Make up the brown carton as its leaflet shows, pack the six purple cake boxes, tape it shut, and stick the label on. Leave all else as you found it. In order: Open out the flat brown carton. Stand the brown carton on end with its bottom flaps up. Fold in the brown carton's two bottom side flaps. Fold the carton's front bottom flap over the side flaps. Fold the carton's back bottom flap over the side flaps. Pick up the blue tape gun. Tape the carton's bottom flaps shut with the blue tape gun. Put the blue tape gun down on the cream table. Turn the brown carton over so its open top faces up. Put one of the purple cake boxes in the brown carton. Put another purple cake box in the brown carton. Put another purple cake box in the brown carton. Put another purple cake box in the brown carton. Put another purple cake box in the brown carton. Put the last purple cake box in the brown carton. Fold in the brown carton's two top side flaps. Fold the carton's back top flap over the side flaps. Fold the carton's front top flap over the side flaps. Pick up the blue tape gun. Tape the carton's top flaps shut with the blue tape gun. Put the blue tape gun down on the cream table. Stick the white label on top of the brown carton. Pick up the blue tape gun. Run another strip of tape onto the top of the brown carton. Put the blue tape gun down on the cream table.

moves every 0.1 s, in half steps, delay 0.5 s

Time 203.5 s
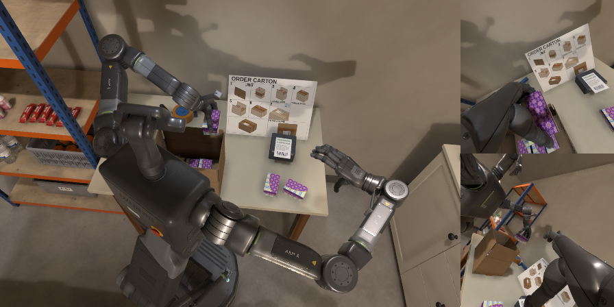C555 R575718385443570542444429542096t515464606i521630607m504631608r488631605l470624585e565711301 L480724449526595484489486402094t515509624i521401625m504399626r487400622l473405607e396664472

Lt501485503i500511502m500502501 B467510500
Lt500489502i499510501m500501500r500501500 B481506500
Lt500491502i499508501m500500501
Lt500490502i500509501m500500499
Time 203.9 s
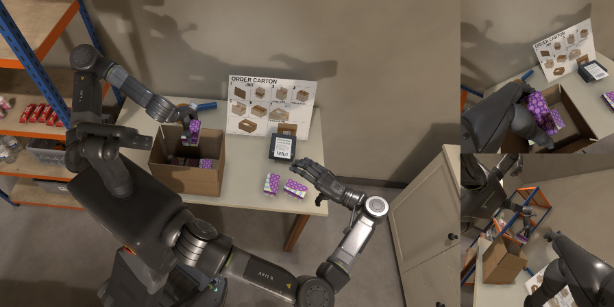C555 R552716368443571542443429542096t515464606i521630607m504631608r488631605l470624585e543712284 L457723432527595485489487401093t515508624i521401625m504400626r487400622l473405607e374664455

Li500508502
Lt500490502i500509502
Lt500491502i500508501
Lt500492502i500508501m500500501r500501500
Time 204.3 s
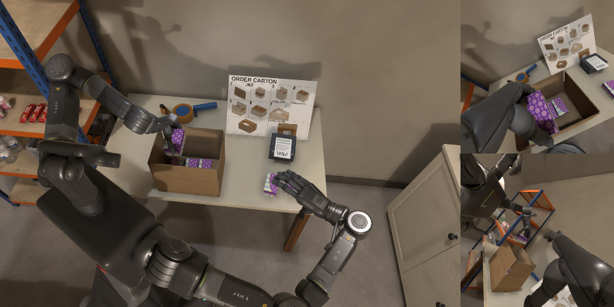C555 R542716360443571542443429542096t515464606i521630607m504631608r488631605l470624585e535712279 L447723424527595485489487401093t515509624i521402625m504400626r487400622l473405607e366664449

Li500507501
Lt501493502i500506501m500499500
Lt501491502i500508502
Lt501488503i499510502m500501500
